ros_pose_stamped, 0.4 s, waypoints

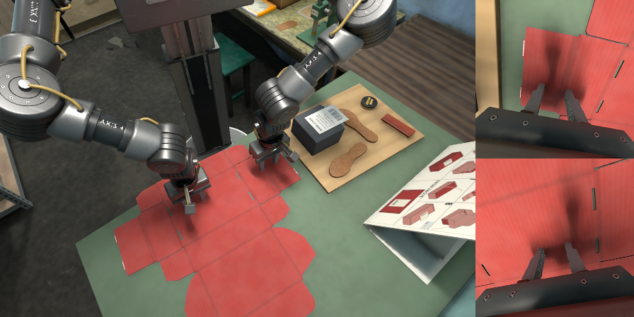R 484 -155 15, 1 0 -100, 15 -99 0, 40. L 446 96 15, 0 0 -100, 15 -99 0, 40. Base. Camera 832 -104 727, -52 14 -84, 34 94 -5
right_pose: {position: {x: 0.4841, y: -0.1548, z: 0.0151}, orientation: {x: 0.997, y: 0.076, z: 0.004, w: 0.001}}
right_gripper: {position: 0.0398}
left_pose: {position: {x: 0.4458, y: 0.0961, z: 0.0151}, orientation: {x: 0.997, y: 0.075, z: 0.002, w: 0.002}}
left_gripper: {position: 0.0395}
base: {forward: 0.0000, left: 0.0000, turn_left: 0.000}

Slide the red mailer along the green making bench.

right_pose: {position: {x: 0.4651, y: -0.1520, z: 0.0110}, orientation: {x: 0.999, y: 0.054, z: 0.004, w: 0.000}}
right_gripper: {position: 0.0400}
left_pose: {position: {x: 0.4369, y: 0.1026, z: 0.0109}, orientation: {x: 0.998, y: 0.058, z: 0.002, w: 0.002}}
left_gripper: {position: 0.0399}
base: {forward: 0.0001, left: 0.0000, turn_left: 0.000}
